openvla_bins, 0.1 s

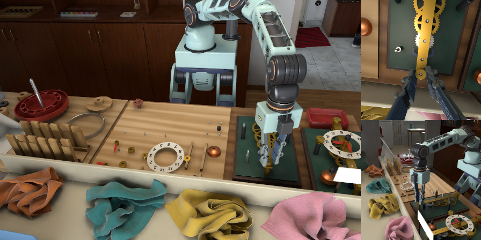R 256 107 796, 6 79 61, 98 -16 11, 22. Base. Camera 681, -6 -79 -61

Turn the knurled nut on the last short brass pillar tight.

128 128 128 128 128 128 69 128 128 128
